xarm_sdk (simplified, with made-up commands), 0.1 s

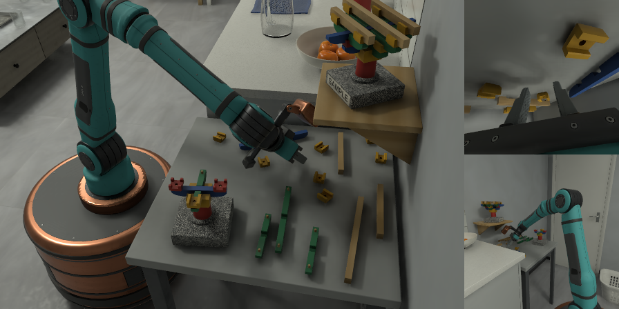R 751 -211 31, 45 46 -76, -73 69 -1, 40. Base. Camera 762 -1138 805, -15 76 -64, 99 14 -7
arm.set_servo_cartesian([751.2, -211.1, 30.8, -179.1, 40.3, -132.9])
arm.set_gripper_position(312)
base.move(0.0, 0.0, 0.0)

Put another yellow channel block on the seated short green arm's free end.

arm.set_servo_cartesian([786.2, -188.7, 21.9, -180.0, 41.2, -131.3])
